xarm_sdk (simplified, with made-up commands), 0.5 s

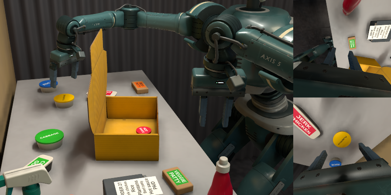R 557 -367 105, 12 -16 -98, 81 59 0, 101. L 339 287 202, -2 -6 -100, 90 -44 1, 40. Base. Camera 768 888 577, -36 -84 -40, -92 40 0
right.set_servo_cartesian([556.6, -366.9, 105.0, 179.9, 11.4, 126.3])
right.set_gripper_position(781)
left.set_servo_cartesian([339.5, 287.0, 202.1, 179.6, 3.5, 64.1])
left.set_gripper_position(309)
base.move(0.0, 0.0, 0.0)

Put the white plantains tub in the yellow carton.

right.set_servo_cartesian([564.2, -364.6, 95.7, 179.6, 12.0, 126.2])
left.set_servo_cartesian([339.2, 286.6, 202.0, 179.6, 3.5, 64.1])
base.move(-0.2, 0.1, 0.0)
